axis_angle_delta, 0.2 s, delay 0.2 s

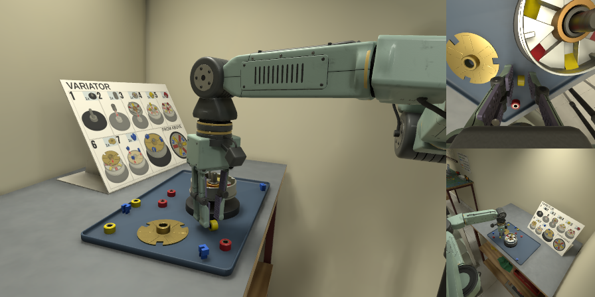R 549 355 38, 0 0 -100, -42 -91 0, 25. Base. Camera 263 764 273, 53 -82 -22, -83 -55 5

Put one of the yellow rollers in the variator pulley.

position: 0.0 0.0 -0.1; rotation: -0.11 0.16 -0.98 0.1; gripper: 0.9
